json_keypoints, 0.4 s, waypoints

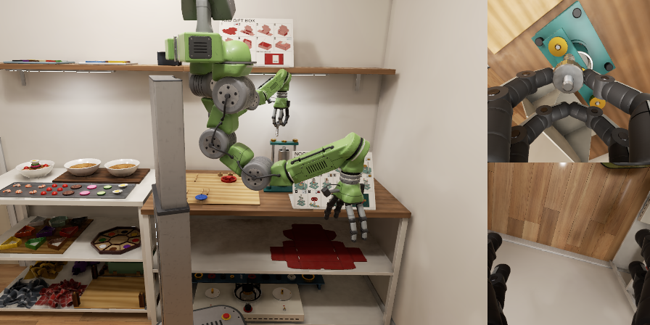R 378 -422 1014, 0 0 -100, 0 100 0, 126, tips 18 -74 147, 18 74 147, -18 74 147, -18 -74 147. L 556 475 1158, -1 0 -100, 80 59 -1, 24, tips 18 19 146, 18 -21 147, -18 -4 142, -18 7 142. Base. Camera -232 -1230 1522, 31 90 -30, 95 -32 1
{"right": {"points": [378.5, -422.5, 1134.5, 378.3, -495.5, 1014.5, 378.3, -349.4, 1014.5], "thumb": [18.4, -73.8, 146.7], "index": [18.4, 73.7, 146.7], "middle": [-18.4, 73.7, 146.7], "ring": [-18.4, -73.7, 146.7]}, "left": {"points": [557.1, 475.3, 1277.9, 574.1, 488.1, 1157.8, 538.9, 462.2, 1158.0], "thumb": [18.3, 19.0, 146.4], "index": [18.4, -20.7, 146.9], "middle": [-18.4, -4.5, 141.9], "ring": [-18.4, 6.6, 142.2]}, "base": [0.0, 0.0, 0.000]}

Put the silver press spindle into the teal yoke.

{"right": {"points": [379.2, -422.6, 1134.1, 379.0, -495.6, 1014.0, 379.0, -349.5, 1014.2]}, "left": {"points": [594.1, 455.8, 1266.3, 605.5, 464.5, 1146.3, 583.0, 446.1, 1146.3], "thumb": [18.3, 0.2, 138.8], "index": [18.4, 6.7, 135.4], "middle": [-18.4, 7.4, 136.0], "ring": [-18.4, -5.7, 136.3]}, "base": [0.0, -0.1, 0.000]}
